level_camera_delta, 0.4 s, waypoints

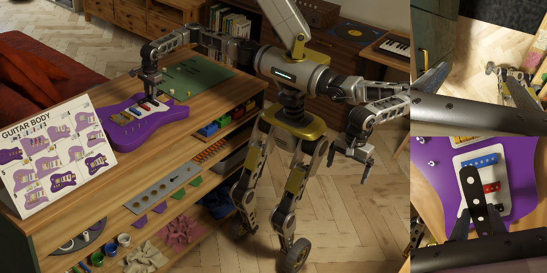R -198 1076 1776, 0 100 1, -75 -1 67, 33. L 499 954 1143, 0 100 0, -76 0 65, 110. Base. Camera 1189, 3 59 81, 100 -4 0

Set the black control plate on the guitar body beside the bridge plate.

R466522383500499500467 L500500500 B500500500
